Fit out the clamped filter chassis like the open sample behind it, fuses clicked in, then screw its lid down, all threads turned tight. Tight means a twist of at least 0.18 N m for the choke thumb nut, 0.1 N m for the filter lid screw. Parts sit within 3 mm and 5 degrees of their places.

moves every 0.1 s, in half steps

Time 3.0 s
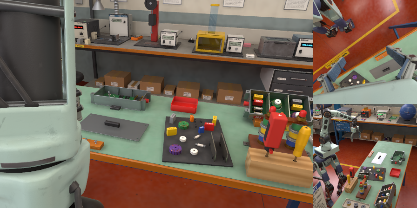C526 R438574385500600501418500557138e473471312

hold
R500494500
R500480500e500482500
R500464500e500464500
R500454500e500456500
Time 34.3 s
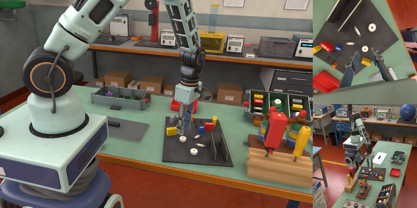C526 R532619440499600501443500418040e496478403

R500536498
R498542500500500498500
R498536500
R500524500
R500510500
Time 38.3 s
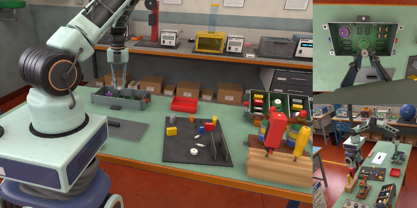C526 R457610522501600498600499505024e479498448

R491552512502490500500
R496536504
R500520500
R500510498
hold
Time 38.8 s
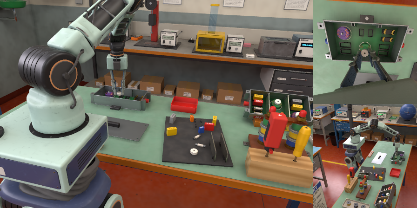C526 R457618523501600499600499507024e479503452

R500500500
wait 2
R500500500500496502500
R502502500500490502500
R502504500500482500500
R502508500502478500500
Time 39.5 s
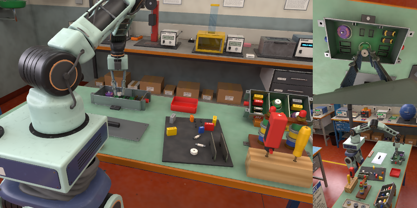C526 R457618523501600499599500515024e480504452

R500516500502482502500
R500522500500490502500
R500520500
R500514500
R500506500
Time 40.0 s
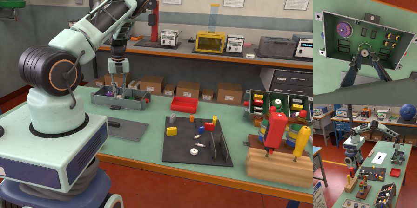C526 R457622523500600500597500523024e481506453

R500502500
hold
hold
R500502500500532500500e496498502
R500502500500568500500
R500502500500590500500
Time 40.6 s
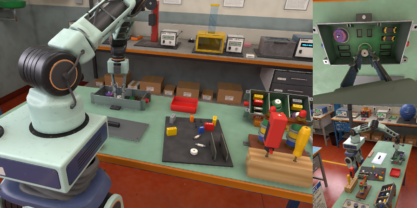C526 R457622523500600500599500490023e480505453

R500502500498600500500
R500502500498604500500
R500502500498608500500
R500502500498606500500
R502502500498604500500
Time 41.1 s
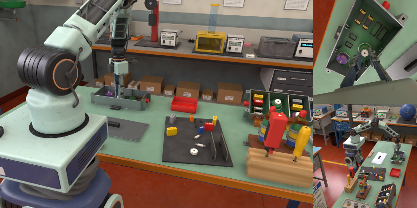C526 R457622523499600500548501412023e472500454

R502504500498606500500
R502504500498606498500
R502504498498606498500
R502504498498606500500
R502504498496606500500
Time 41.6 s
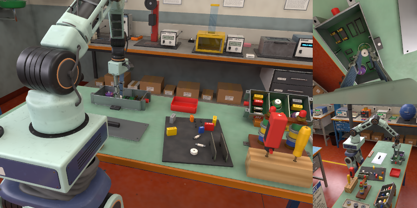C526 R457622523498600502453501412023e463496455

R502504498496604500500
R502504498496606500500
R502504498496606500500
R502504498496606500500
R502504498496604500500
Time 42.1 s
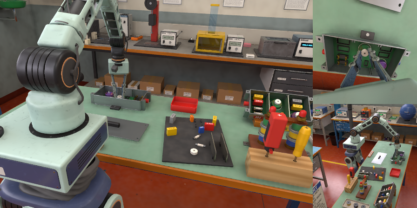C526 R457622523499600502400499491023e453494457

R502504498496606500500
R502504498496604500500
R502504498498604500500
R502504498498606500500e470504505
R502504498498606500500
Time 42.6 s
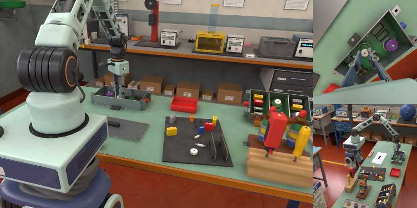C526 R457622523500600502438498578023e444494458

R502504498498608500500
R502504498498604500500
R502504498498604500500
R502504498498604500500
R504504498498606500500
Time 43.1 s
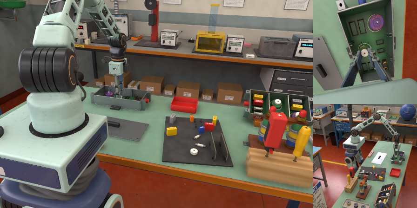C526 R457622523500600502530499595023e434496459

R504504498498606500500
R504502498498606500500
R504502498496606498500
R504502500496604500500
R504502500498594500500
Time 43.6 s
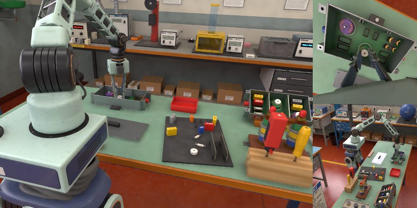C526 R457622523500600501596500529023e425500460

R504502500498580500500
R504502500498548500500
R504502500498516498500
hold
hold
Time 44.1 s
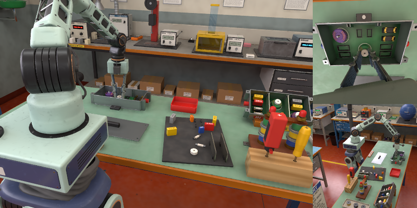C526 R457622523500600500600500499023e421502461

R506502500500500500510
hold
hold
R498502498
R498502498498494500500
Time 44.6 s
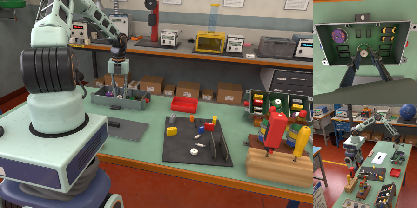C526 R457623523500600500600500499033e422502461

R498500498500466500500
R500500500500434500500
R500500500500412500500
R500500500500400500500
R500500500502394500500
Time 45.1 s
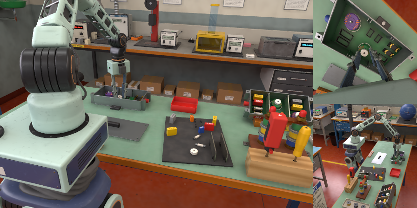C526 R457623523500600500576500565033e427499460

R500500500502394500500
R498500500500394500500
R498498500500394500500
R500500500500394500500
R500500500500394502500
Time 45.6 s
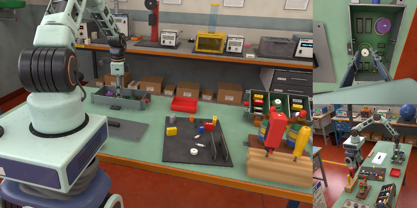C526 R457623523501600501486499599033e436496459

R500500500500396502500
R500500500502394500500
R500500500502396500500
R500500500500396500500
R500500500500396500500
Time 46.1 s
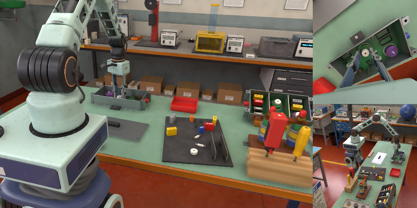C526 R457623523500600501410499543033e446494458

R498500500500394502500
R500500500500394502500
R500500500500396500500
R498500500502394500500
R498500500502394500500
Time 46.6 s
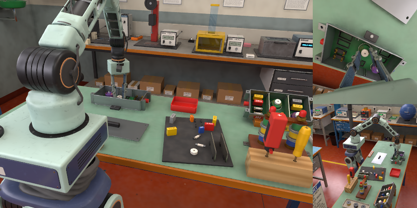C526 R457623523499600501414500448033e457495456

R500500500500396500500
R500500500500394500500
R500500500500394500500
R500500498500394500500
R500500500502396502500
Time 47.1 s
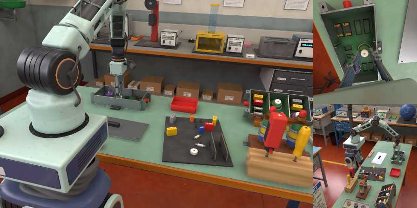C526 R457623523499600500497500400033e466498455

R500500500502396502500
R500500500500396500500
R498500500500394500500
R500500500502396500500
R500500500502394500500
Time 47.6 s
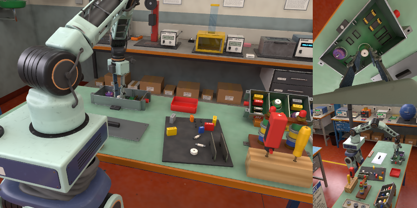C526 R457623523500600500581500442033e475502454

R500500500502392500500
R500500502500394500500
R500500500500406500500
R500500502502420500500
R500500500500454500500
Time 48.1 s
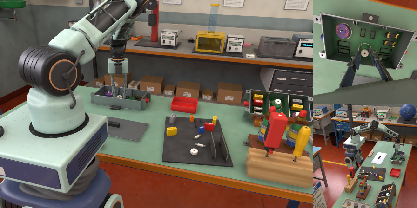C526 R457623523501600500597499523033e481506453

R500500500500484500500
hold
R500500500500500500481
hold
hold
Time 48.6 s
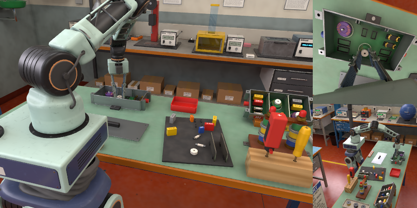C526 R457623523500600500597500526025e481507453

hold
hold
hold
R500500500500506500500
R500500500500534500500
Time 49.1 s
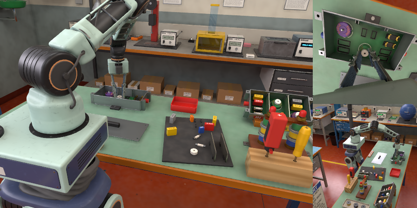C526 R457623523500600500598500521025e481507453

R500500500500564500500
R500500500500588500500
R500500500498600500500
R500500500498604500500
R500500498500604500500
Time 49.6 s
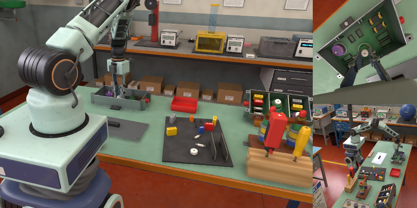C526 R457623523500600500580500440025e475503454

R500500498500606500500
R500500498498608500500
R500500498498606500500e476488503
R500500498498604500500
R500500498498606500500
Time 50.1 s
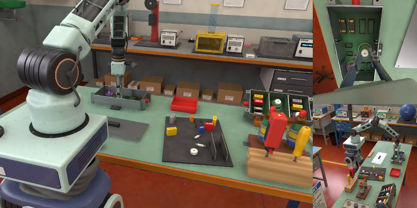C526 R457623523499600501493501400025e468498455

R500500498498608500500
R502500498498608500500
R502500498498606500500
R502500498498604500500
R502500498496606500500
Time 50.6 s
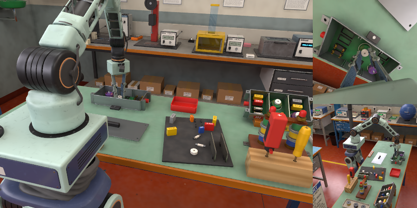C526 R457623523499600502412500452025e458495456

R502500498496608500500
R502500498498606500500
R502500498498606500500
R502500498498606502500
R502500498498604502500
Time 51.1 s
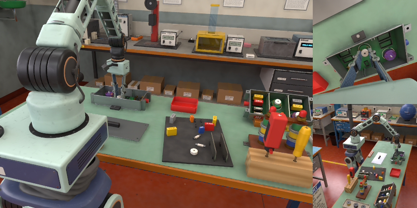C526 R457623523500600502412499548025e448494457

R502500498498606500500
R502500498498606500500
R504500498498604500500
R504500498498604500500
R504500498498606498500
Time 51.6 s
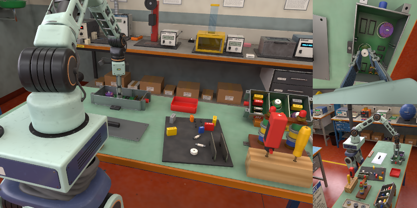C526 R457623523500600501491499600025e438495459

R504500498498606498500
R504500498498606498500
R504500498498606498500
R504500498498606500500
R504500498496608500500
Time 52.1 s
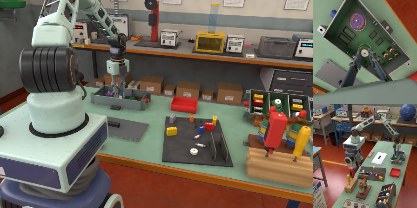C526 R457623523500600501579499562025e428498460

R504500498496604500500
R504500498498594498500
R504500498498580498500
R504500498498546500500
R506500498498516500500
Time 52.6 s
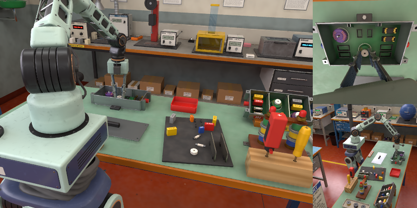C526 R457623523500600501600500501024e421501461

hold
hold
R504500498498498500510
R504500498498498500508
hold
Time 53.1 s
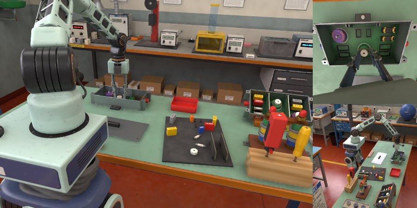C526 R457623523500600500600500499033e421502461

hold
R500500500500494500500
R500500500500466500500
R500500500500436500500
R500500500502414500500
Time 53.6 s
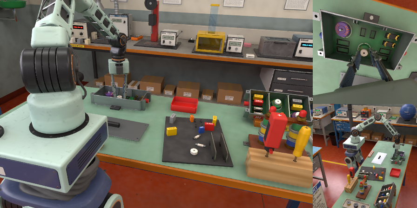C526 R457623523500600500597500523033e424501461

R500500500502398500500
R500500500500394500500
R500500500500394500500
R498500500500394500500
R500500500500394500500
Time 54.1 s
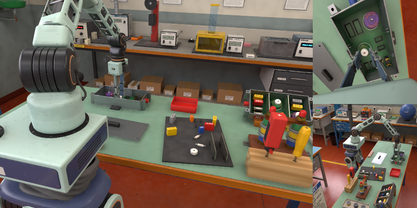C526 R457623523501600501526499597033e432497460

R500500500500394500500
R500500500500396502500
R500500500500394502500
R500500500502396500500
R498500500502394500500
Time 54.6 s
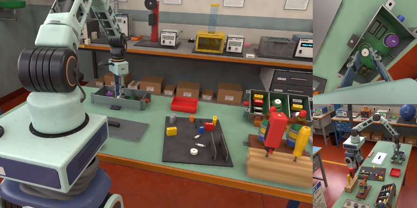C526 R457623523500600502434499575033e442495458

R498500500500394500500
R500498500500394500500
R500500500500394502500
R500500500500394502500
R500500500500394500500
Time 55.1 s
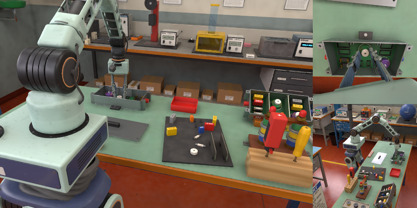C526 R457623523499600501401499486033e453495457

R500500500502394500500
R498500500502392500500
R500500498500394500500
R500500500500394500500
R500500500500396500500
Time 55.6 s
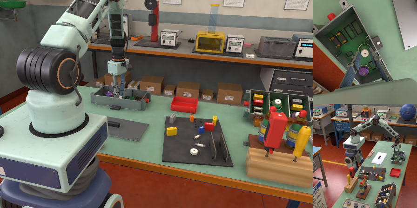C526 R457623523499600501450500413033e462496456

R500500500500396500500
R498500500500394502500
R500500500502394502500
R500500500502394500500
R500500500502396500500
